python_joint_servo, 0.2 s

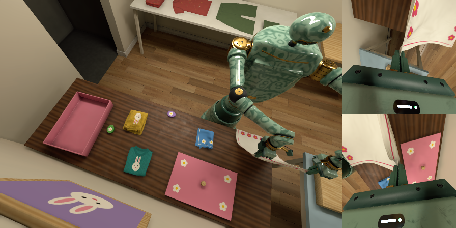R joints 83 -5 -75 55 95 -108 2, 576 41 281, 25 -1 -97, 97 -1 25, 2. L joints 105 47 -112 81 114 -77 -35, 577 330 280, 24 0 -97, -97 1 -24, 2. Torso joints 426. Base. Camera 883 -427 1124, -42 -9 -90, -31 95 5
right.servo_j([1.451, -0.092, -1.311, 0.952, 1.655, -1.892, 0.037])
right.gripper.move(0.002)
left.servo_j([1.828, 0.827, -1.963, 1.419, 1.989, -1.348, -0.611])
left.gripper.move(0.002)
torso.move(0.426)
base.move(0.000, 0.000, 0.000)

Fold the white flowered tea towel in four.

right.servo_j([1.451, -0.092, -1.311, 0.953, 1.655, -1.892, 0.038])
left.servo_j([1.830, 0.828, -1.964, 1.424, 1.978, -1.344, -0.605])
left.gripper.move(0.000)
